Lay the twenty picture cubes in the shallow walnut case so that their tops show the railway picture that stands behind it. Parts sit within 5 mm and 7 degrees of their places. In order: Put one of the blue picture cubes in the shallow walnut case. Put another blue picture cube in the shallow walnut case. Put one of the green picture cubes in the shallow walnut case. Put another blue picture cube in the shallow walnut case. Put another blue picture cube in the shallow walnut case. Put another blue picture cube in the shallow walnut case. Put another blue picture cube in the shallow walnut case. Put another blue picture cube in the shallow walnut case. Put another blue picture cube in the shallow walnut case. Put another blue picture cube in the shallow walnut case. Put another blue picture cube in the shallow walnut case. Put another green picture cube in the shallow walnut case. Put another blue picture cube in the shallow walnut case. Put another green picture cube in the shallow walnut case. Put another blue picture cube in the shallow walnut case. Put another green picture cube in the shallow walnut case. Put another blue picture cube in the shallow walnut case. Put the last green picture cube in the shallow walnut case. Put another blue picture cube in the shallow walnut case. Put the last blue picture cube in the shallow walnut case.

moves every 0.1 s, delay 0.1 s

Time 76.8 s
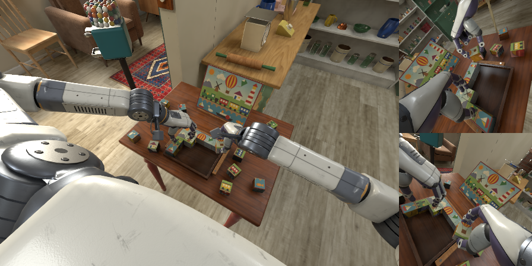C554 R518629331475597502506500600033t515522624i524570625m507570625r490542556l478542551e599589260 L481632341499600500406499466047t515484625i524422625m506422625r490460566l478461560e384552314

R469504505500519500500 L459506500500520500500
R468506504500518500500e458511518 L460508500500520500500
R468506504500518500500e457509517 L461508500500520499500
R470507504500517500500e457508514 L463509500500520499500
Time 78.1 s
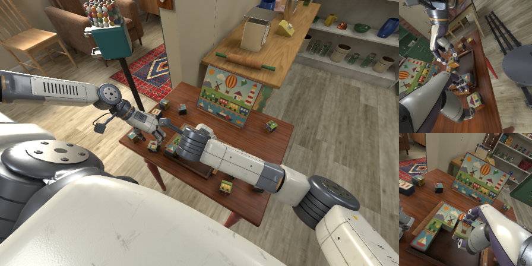C554 R495633335478597513552500586033t515522624i524570625m507570625r490542556l478542551e567598272 L451637341500600501401500517047t515484625i524422625m506422625r490460566l478461560e379541305

R500508500 L500501500
R500517501500501501500 L500501500499500500500
R499521502
R498519502 L500500500
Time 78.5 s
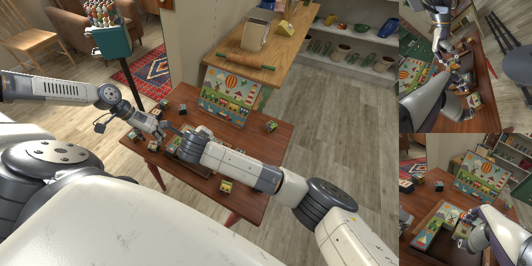C554 R494637335478597513552500585033t515522624i524570625m507570625r490542556l478542551e567599271 L451637341500600500401500517047t515484625i524422625m506422625r490460566l478461560e379541305

R497518502
R497517501
R498514501e497502499
R498509501t501511498i499494499m499496499
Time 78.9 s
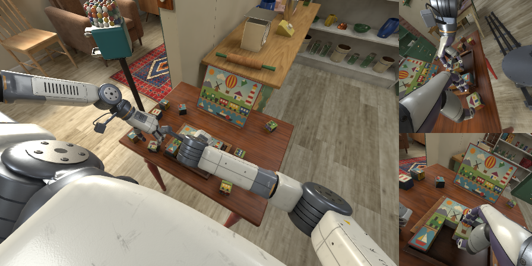C554 R493644336478597513552500585033t515522624i524570625m507570625r490542556l478542551e565601269 L451637341500600500401500517047t515484625i524422625m506422625r490460566l478461560e379541305

R499504501t500504500i500498500m500499500
R499502500t500499500i500501500m500501500
Rt500497500i500503500m501503500
Rt500495500i500505500m500505500
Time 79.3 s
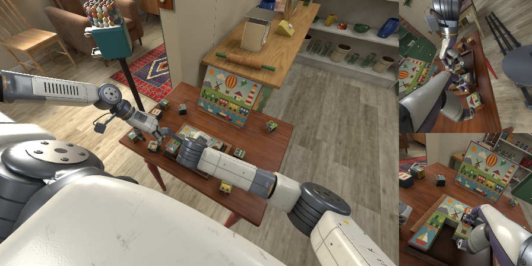C554 R493646336478597513552500585036t515520625i524571626m506571625r490542556l478542551e565602269 L451637341500600500401500517047t515484625i524422625m506422625r490460566l478461560e379541305

Rt500494500i500507500m500507500r500500503l500498503
Rt500497500i500505500m500508501r500499504l500499503
Rm500508501r500500505l501498505 L500500500
Rm500508501r500500504l500499502
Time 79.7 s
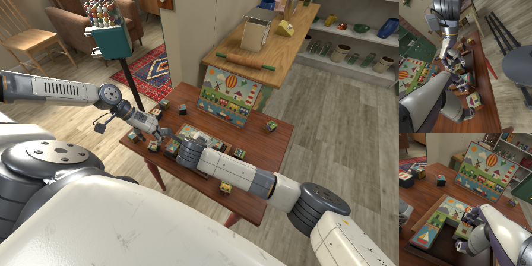C554 R493646336478597514552500585047t515515624i524578626m506575625r490542559l478541554e565602269 L451637341500600500401500517047t515484625i524422625m506422625r490460566l478461560e379541305

Rr500500504l500500502
R502501501501501499500m500507500r500500502l500500502 L500502501
R502499500508503495500r500500502e493509494 L500508501500502500500
R501496498516505490500e486519487 L500516500
